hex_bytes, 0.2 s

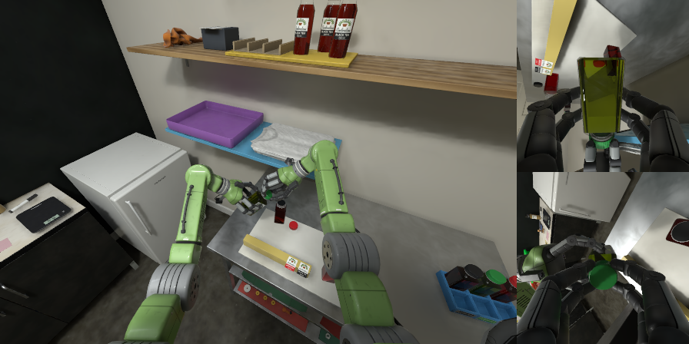R 39 536 507, -67 74 2, 74 66 11, 20, tips 18 -18 146, 18 18 146, -18 20 146, -18 -19 145. L -11 583 506, 71 68 17, -12 -13 98, 46, tips 19 28 146, 18 -34 146, -18 -33 146, -18 29 146. Base. Camera 827, 0 65 76, 100 0 0

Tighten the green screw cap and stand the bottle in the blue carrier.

8167DF8207F87FD802F5D8008008008008008008008008008008008008218127ED8027F87FDC0F800800800800800800800800800800800800779707804
